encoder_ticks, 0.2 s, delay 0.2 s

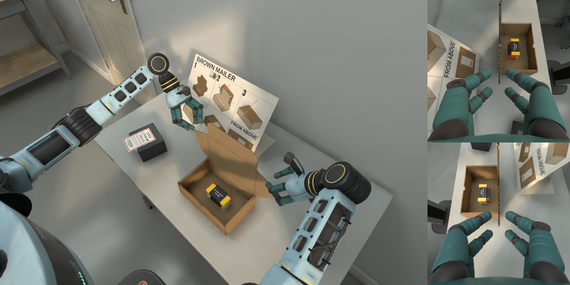R joints 76 28 -43 48 90 -100 18, 615 -195 218, 0 62 -79, 100 0 0, 21, tips 19 -19 131, 19 19 131, -19 19 131, -19 -19 131. L joints 73 24 -38 52 85 -100 22, 615 157 218, 0 -62 -79, -100 0 0, 22, tips 19 19 131, 19 -19 131, -19 -19 131, -19 19 131. Torso joints 646. Base. Camera 259 -343 852, 42 47 -77, 71 -71 -5
2908,2368,1561,2593,3074,911,2249,21,19,-19,131,19,19,131,-19,19,131,-19,-19,131,2877,2321,1615,2636,3014,916,2302,22,19,19,131,19,-19,131,-19,-19,131,-19,19,131,646,0,0,2048

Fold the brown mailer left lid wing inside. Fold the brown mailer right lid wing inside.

2892,2365,1560,2606,3072,925,2254,22,19,-19,131,19,19,131,-19,19,131,-19,-20,131,2862,2318,1613,2649,3011,928,2308,22,19,19,131,19,-19,131,-19,-19,131,-19,19,131,646,0,0,2048
